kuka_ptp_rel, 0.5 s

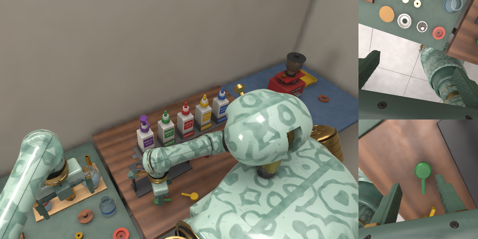R joints 62 0 -76 91 97 -126 60, 387 67 73, 0 0 -100, 92 -39 0, 52. L joints 117 73 -88 120 152 -130 96, 388 339 329, 0 0 -100, -1 -100 0, 110. Torso joints 305. Base. Camera -65 345 993, 55 -44 -71, -61 -79 2

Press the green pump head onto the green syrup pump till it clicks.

R: PTP_REL {A1 -1.92, A2 -0.12, A3 0.34, A4 -2.37, A5 -4.06, A6 2.56, A7 -3.79}
